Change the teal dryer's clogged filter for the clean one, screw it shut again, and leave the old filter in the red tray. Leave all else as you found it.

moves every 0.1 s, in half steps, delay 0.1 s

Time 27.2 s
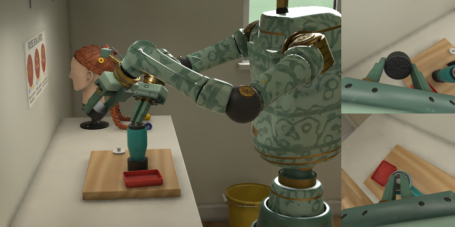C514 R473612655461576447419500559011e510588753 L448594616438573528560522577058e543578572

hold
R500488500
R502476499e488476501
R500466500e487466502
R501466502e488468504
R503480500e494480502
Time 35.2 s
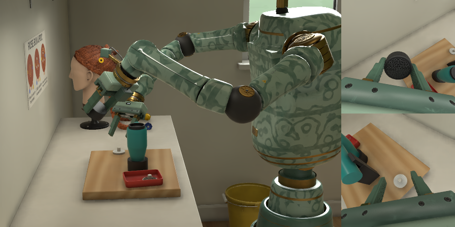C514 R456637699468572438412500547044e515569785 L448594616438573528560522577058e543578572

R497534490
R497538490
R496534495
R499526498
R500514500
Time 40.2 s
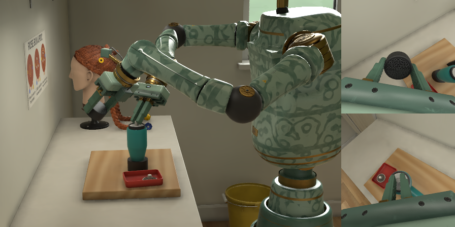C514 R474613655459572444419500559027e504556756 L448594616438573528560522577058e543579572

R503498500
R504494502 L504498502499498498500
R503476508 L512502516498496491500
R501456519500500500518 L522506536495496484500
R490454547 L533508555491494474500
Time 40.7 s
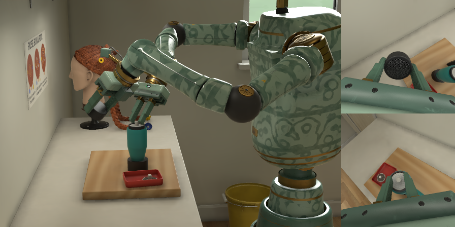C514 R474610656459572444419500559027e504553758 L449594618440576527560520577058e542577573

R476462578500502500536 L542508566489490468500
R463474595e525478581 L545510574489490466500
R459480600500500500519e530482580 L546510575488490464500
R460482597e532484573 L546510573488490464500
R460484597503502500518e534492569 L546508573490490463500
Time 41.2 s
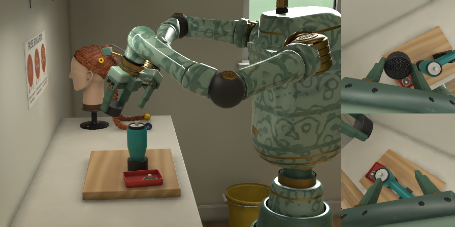C514 R466602677458572444420500560083e511548778 L460597636463592514558511581058e531568584

R460482597e536496565 L548506574490490463500
R462484593500500500509e534498557 L548508574489490466500
R467488577500500500500 L545514571489490466500
R478490554 L542518563490492470500
R490494527 L528532541495494479500
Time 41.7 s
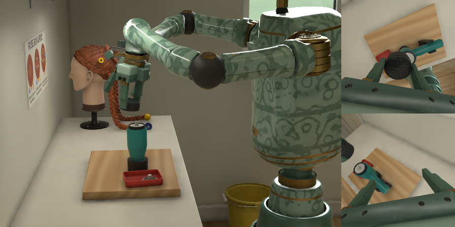C514 R456598700458572445420499560110e519548791 L472600655494600502553502585058e522561602

L513540518
L504530502
R500500497
hold
hold
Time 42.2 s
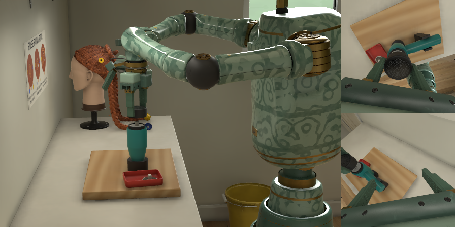C514 R455598702458572445420499560110e519548792 L475607659500600500551500586058e522564604

L499506498
L499516498
L499524498
L500526500
L500522500
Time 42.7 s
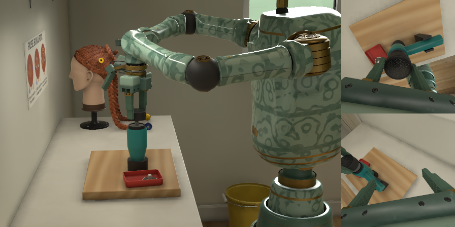C514 R455598702458572445420499560110e519548792 L474610659500600501551500586058e522567604

L500516500498504501500
L500510500498516501500
L502508499500530500500
L502508499500538500500
L502510499499544498500
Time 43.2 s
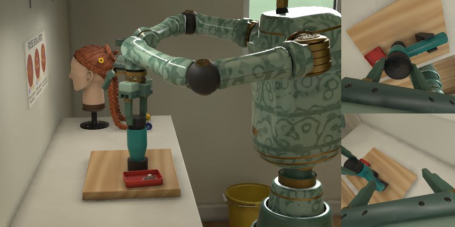C514 R455598702458572445420499560110e519548792 L474614659500600500563500578058e522567604

L500504500499558498500
L500500500500572500500
L500500500500580500500
L500500500498576501500
L500500500498548501500
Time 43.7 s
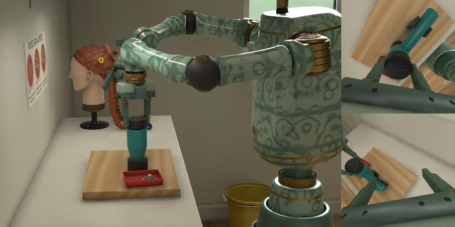C514 R455598702458572445420499560110e519548792 L474615659500600500596500529058e522564603

L500500500500518500500
hold
hold
L500500500498544501500
L500500500500590500500
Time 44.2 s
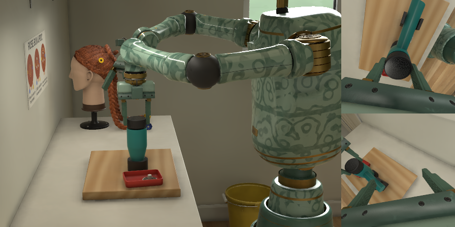C514 R455598702458572445420499560110e519548792 L474615659500600500599500512058e522562603

L500500500500608500500
L500500500500608500500
L500500500500610500500
L500500500498610501500e498488501
L500500500498610501500
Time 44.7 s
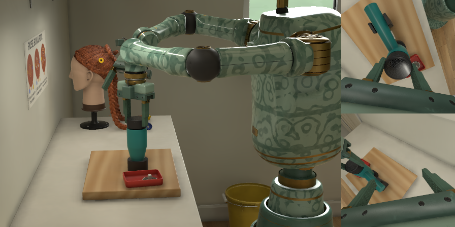C514 R455598702458572445420499560110e519548792 L474615659500600500565500424058e522558603

L500500500500610500500
L500500500499610498500
L500498500497610500500
L502498499497610500500
L502498499497610500500
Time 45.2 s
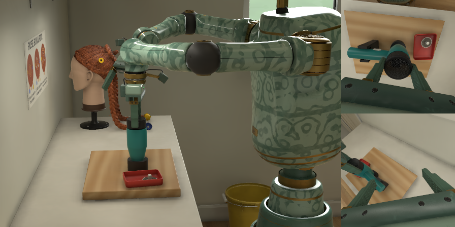C514 R455598702458572445420499560110e519548792 L474615659500600501471501404058e522553603

L500498497497610500500
L499498498497610500500
L499498498498610501500
L499498498498610501500
L499498498498612501500
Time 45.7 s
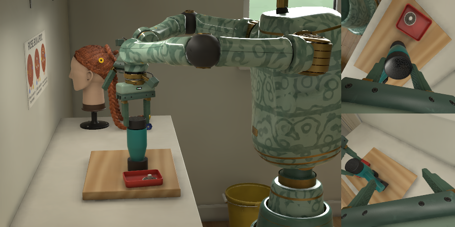C514 R455598702458572445420499560110e519548792 L475615659501600500404501472058e522549604

L499498498498612501500
L499498498498610501500
L498498501498610501500
L498498501498610501500
L500498500500610500500
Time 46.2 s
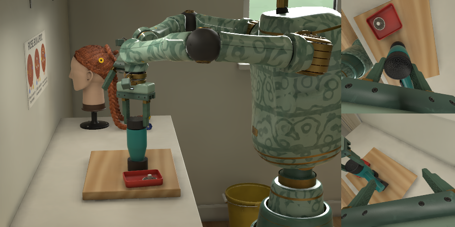C514 R455598702458572445420499560110e519548792 L475616659501600499425501566058e522546605

L500498500500610500500
L500498500500602500500
L500498500500566500500
L500498500500526500500
hold
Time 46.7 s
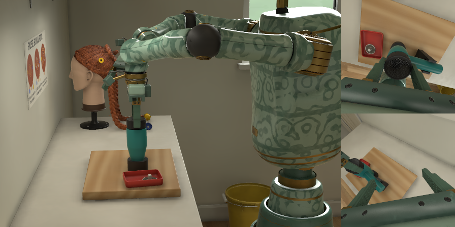C514 R455598702458572445420499560110e519548792 L474616659500600500494500600058e522544605

hold
L502498499500500500514
hold
hold
hold
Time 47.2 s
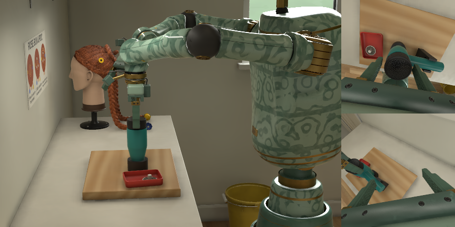C514 R455598702458572445420499560110e519548792 L474616659500600500495500600072e522544605

L500500500500492500500e500506497
L500500500501456502500e498512497
L502500499501416502500
L503498500500396500500
L503498500500392500500
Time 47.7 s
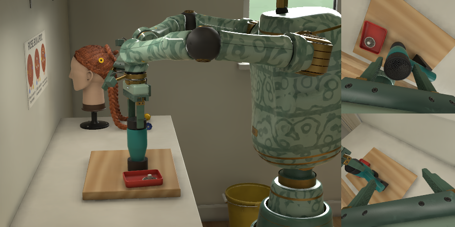C514 R455598702458572445420499560110e519548792 L474615659500600500447500585072e522546605

L501500502501390502500
L500500500501390502500
L503498500501390502500
L503500500500390500500
L502500499500392500500
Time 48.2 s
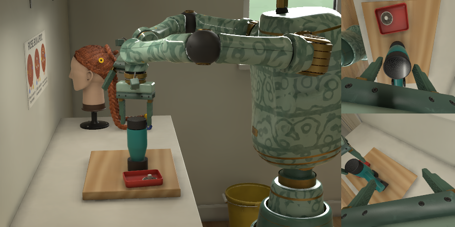C514 R455598702458572445420499560110e519548792 L474616659500600500400500502072e522548604

L500498500501392502500e499518496
L502498499501390502500
L503500500501390502500
L502500499501390502500
R501498502 L503500500500392500500
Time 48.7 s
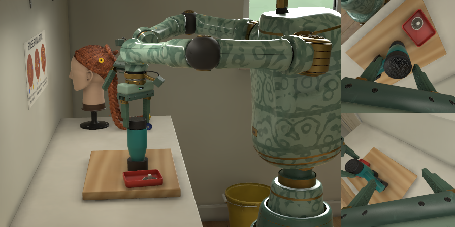C514 R455598702458572445420499560110e519548792 L474615659500600500444500417072e522552603

L501500502500392500500
L501500502500392500500
L503500500501390502500
L502498499501398502500
L502498499500434500500
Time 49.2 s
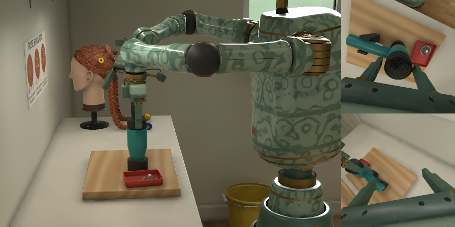C514 R455598702458572445420499560110e519548792 L475615659500600500536500407072e522556602

hold
hold
L500498500500500500460
L500498500500500500460
L501500502500500500460
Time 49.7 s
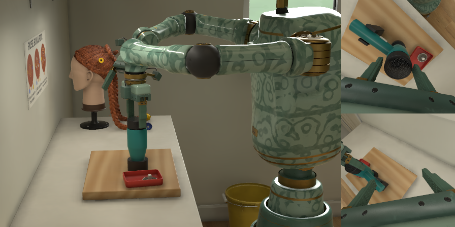C514 R455598702458572445420499560110e519548792 L474615659501600500547500412058e522556603

L501500502500502500490
L503500500500508500490
L502500499500542500490
L502500499500580500500
L500500500500598500500
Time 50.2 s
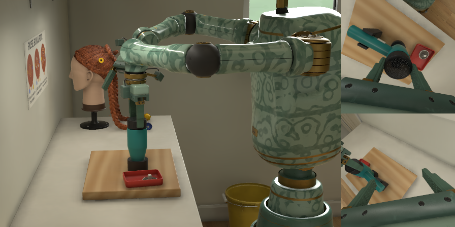C514 R455598702458572445420499560110e519548792 L475615659500600500519500402057e522555603

L500500500500602500500e500492500
L502500499500604500500
L502498499500604500500
L502498499499602498500
L500498500497602500500
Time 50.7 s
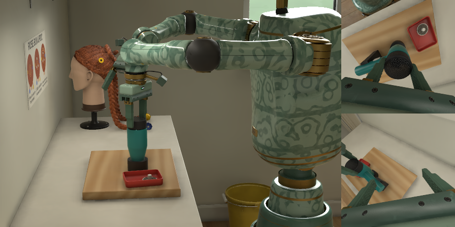C514 R455598702458572445420499560110e519548792 L475616659500600501432501426057e522552603

L502498499498604501500
L502498499500604500500
L500498497500602500500
L500498500497602500500
L500498500498604501500
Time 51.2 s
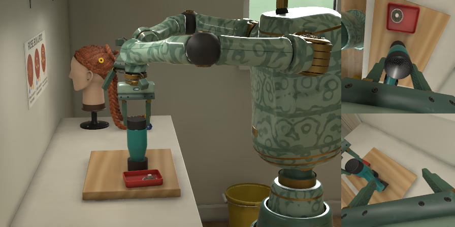C514 R455598702458572445420499560110e519548792 L475616659500600500401500511057e522548604

L500498500498604501500
L500498497498604501500
L500498500498604501500
L500498500499602498500
L500498500499602498500
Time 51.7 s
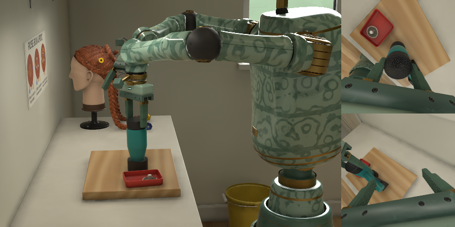C514 R455598702458572445420499560110e519548792 L475616659500600500450500587057e522545605

L502498499500604500500
L502498499498598501500
L502498499498562501500
hold
L500498500498504501500
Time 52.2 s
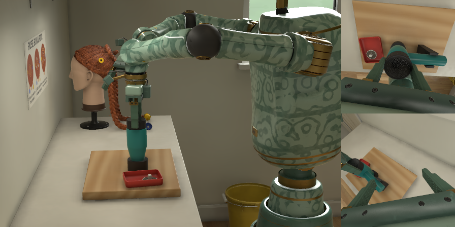C514 R455598702458572445420499560110e519548792 L475616659500600501512499599057e522544605

hold
hold
L502498499498500501515
hold
hold
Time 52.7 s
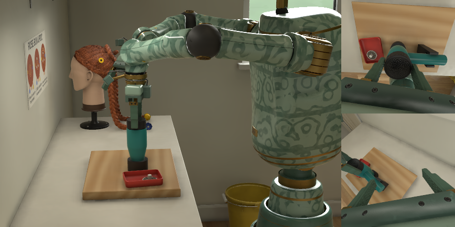C514 R455598702458572445420499560110e519548792 L475616659500600501513499599072e522544605

hold
L500500500499492498500
L500500500500454500500
L501500502500412500500
L503498500501390502500e498514497
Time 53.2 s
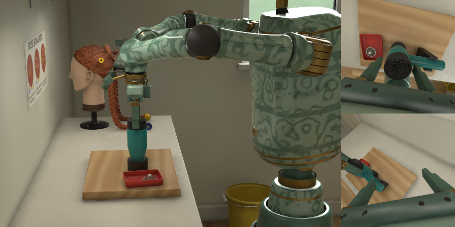C514 R455598702458572445420499560110e519548792 L474616659500600500481500598072e522545605

L503498500501386502500
L502500499501386502500
L502500499500386500500
L500498500500386500500
L501498502501386502500
